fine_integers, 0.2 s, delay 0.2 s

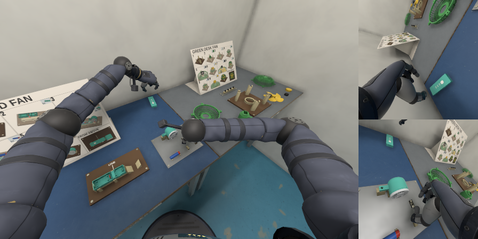R 473 -44 35, 6 10 -99, 97 -24 3, 15, tips 17 25 106, 17 67 107, 6 43 73, -10 40 66, -21 39 59. L 767 143 119, 43 16 -89, -35 94 -1, 29, tips 15 -16 124, 15 -77 125, 6 -44 74, -10 -40 66, -22 -39 59. Base. Camera 131 -3 504, 70 -3 -72, -4 -100 0
47301,-4429,3520,-24297,-19130,-1693,1504,1689,2497,10618,1733,6670,10745,595,4333,7350,-971,4005,6590,-2122,3941,5910,76678,14289,11912,-4758,26289,1081,2910,1519,-1620,12415,1507,-7682,12522,649,-4380,7431,-980,-3988,6561,-2162,-3930,5904,0,0,0

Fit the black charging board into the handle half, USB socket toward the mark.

47259,-4475,3134,-24359,-19099,-1614,1475,1689,2630,10530,1656,6760,10733,629,4342,7418,-971,4005,6641,-2118,3911,5969,76669,14261,11910,-4758,26289,1087,2924,1526,-1616,12416,1515,-7612,12515,650,-4381,7441,-981,-3991,6575,-2146,-3930,5907,1,1,-1
